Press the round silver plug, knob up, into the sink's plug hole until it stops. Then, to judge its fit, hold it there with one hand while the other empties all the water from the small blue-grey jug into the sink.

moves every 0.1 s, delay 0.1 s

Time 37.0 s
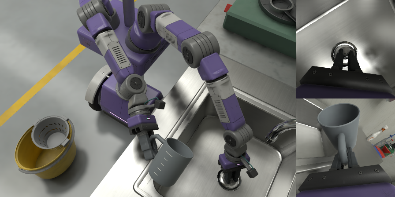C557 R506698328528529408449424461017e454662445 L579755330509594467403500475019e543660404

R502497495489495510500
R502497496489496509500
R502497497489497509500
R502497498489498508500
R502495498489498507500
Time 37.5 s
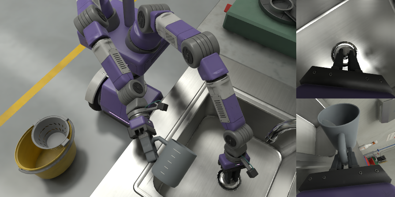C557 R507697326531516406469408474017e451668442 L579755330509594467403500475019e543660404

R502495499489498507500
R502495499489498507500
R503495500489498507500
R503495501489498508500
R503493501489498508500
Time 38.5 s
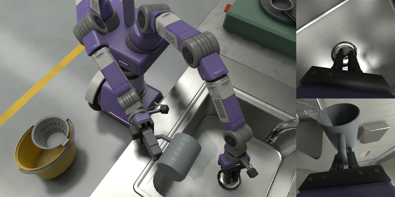C557 R509689327539485409499401516017e450675441 L579755330509594467403500475019e543660404

R504492503490498507500
R503494502492498505500
hold
hold
hold
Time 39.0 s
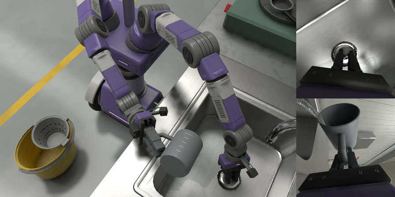C557 R511686328544474414509406533017e451677441 L579755330509594467403500475019e543660404

hold
hold
hold
hold
hold
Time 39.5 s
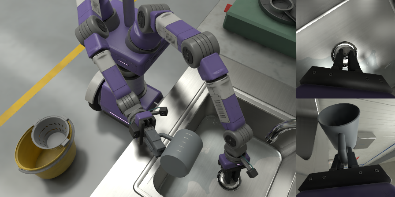C557 R511686328544474414509406533017e451677441 L579755330509594467403500475019e543660404

hold
hold
hold
hold
hold
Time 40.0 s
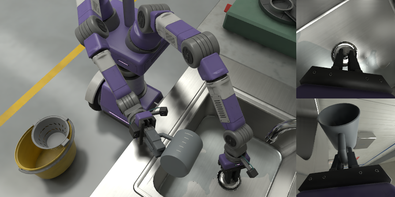C557 R511686328544474414509406533017e451677441 L579755330509594467403500475019e543660404

hold
hold
hold
hold
R500502499503501498500 L500504501
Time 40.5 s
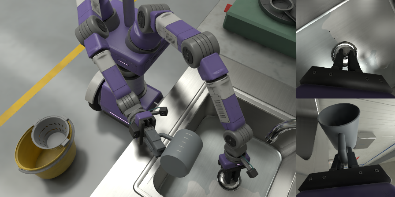C557 R511686328544474414509406533017e451677441 L579755330509594467403500475019e543660404

R498505498506501496500 L500503501500500500531
R496509496511502492500 L500502501
R495513495517503489500 L500501501
R494515495522504486500 L500500501
R492517495525505483500
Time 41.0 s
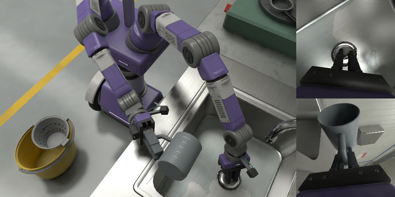C557 R510690327539485409499401516017e450675441 L579755330509594467403500475022e543660404

R493515497527505481500
R496512500526505481500
R497508503524506481500 L500499500
R497506505522507480500e514479509
R496503508520509478500e515477510 L500492500
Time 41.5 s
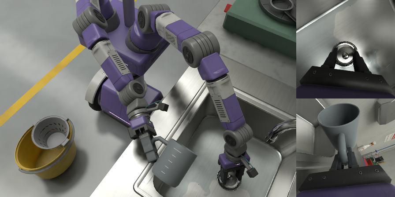C557 R507697326530518406465411472017e451667442 L579755330509594467403500475050e543659404

R495501510519512476500e510479509 L500483500
R493501513518514475500e503481507 L503472507
R492503515518514475500e494483505 L507464516
R491505520519514475500e487481505 L511458523
R490505524519514475500 L512457525500500500503
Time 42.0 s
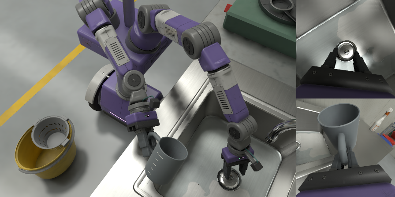C557 R504698332524539411425449458017e454656447 L581744333509594467403500475050e542651408

R490506527517515476500 L510457524
R492507529516516478500 L509455521501500500505
R499506529512519483500 L508453518
R506504527506522490500 L507452515
R512502526502524496500 L507452513
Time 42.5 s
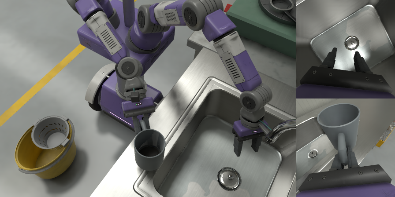C557 R500702346518556419403497477017e447645451 L586719345509594467403501475055e542634421

R513500525500525499500 L507451513500500501504
R512501523500523501500 L506451512
R511503519500519501500 L506453513
R508509512499513500500 L505461510
R504516506499506500500 L503471507
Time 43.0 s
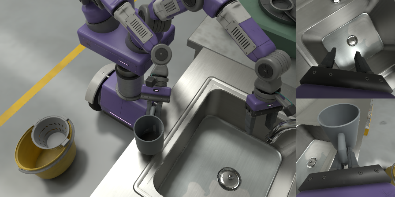C557 R506703359485558420402500518017e464645457 L589692352508594467403500475059e540625431

R501517501 L501484504
R500513500
R500507500
R500503500
hold
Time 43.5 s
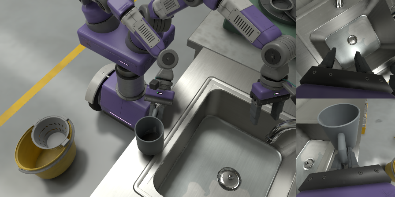C557 R507710361481557420403501524017e468648456 L590684355508594467403500475059e539623433

R500501500501500500500
hold
hold
R500500500500500500540
R500500500500500500540
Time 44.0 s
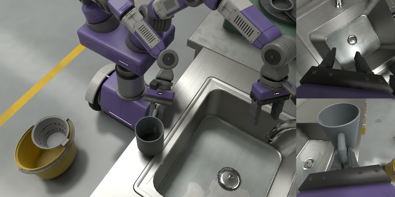C557 R507710361481557420403500524017e468649456 L590684354508594467403500475059e539623433

R500500500500500500540
R500500500500500500540
R500500500500500500537
hold
hold
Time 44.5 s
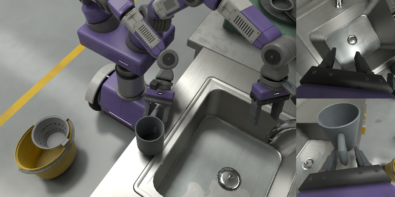C557 R507710361481557420403500524057e468649456 L590684354508594467403500475059e539623433

hold
R500500500500500500505
R500494501
R501485502500500500509
R501473504
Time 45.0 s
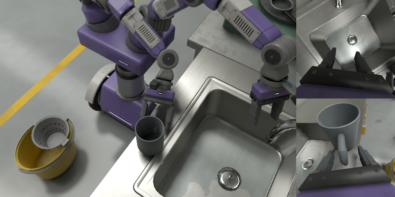C557 R507709361481557420403500524075e468648456 L590684354508594467403500475059e539623433

R501463505500500500506
R500457507
R497457509500499500504
R488464515500496500500e481469517
R477472522500494500500
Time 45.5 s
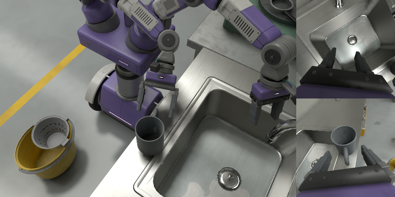C557 R507689364481557420403500523094e464639461 L590684354508594467403500475059e539623433

R469479527500492500500
R467485528501491500500
R473490523501493500500
R481493517501495500500
R490497509501497500500 L501500500
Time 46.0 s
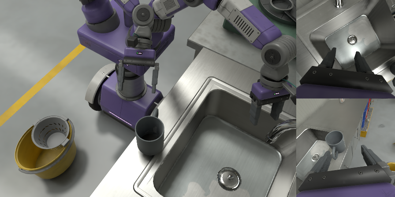C557 R492678377492557418400500509094e445620474 L590684355508594467403500475059e539623433

R495499503
R499500500500500500500
hold
hold
hold
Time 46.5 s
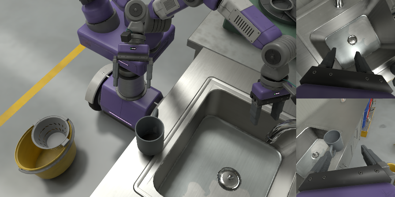C557 R489677380495557418400500507094e442618477 L590684355508594467403500475059e539623433

hold
hold
hold
hold
hold
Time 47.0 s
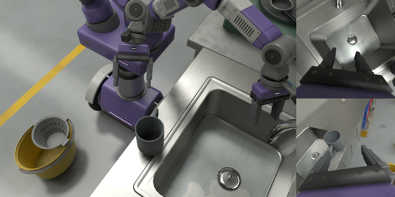C557 R489677380495557418400500507094e442618477 L590684355508594467403500475059e539623433

hold
hold
hold
hold
hold
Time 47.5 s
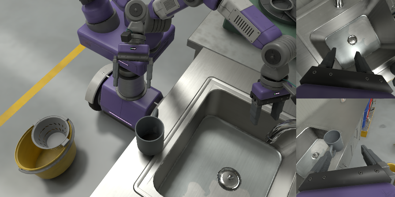C557 R489677380495557418400500507094e442618477 L590684355508594467403500475059e539623433

hold
hold
hold
hold
hold
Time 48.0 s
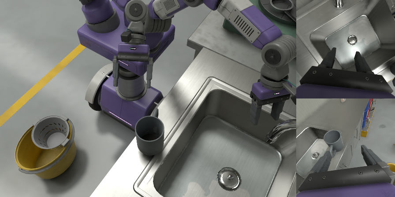C557 R489677380495557418400500507094e442618477 L590684355508594467403500475059e539623433

done
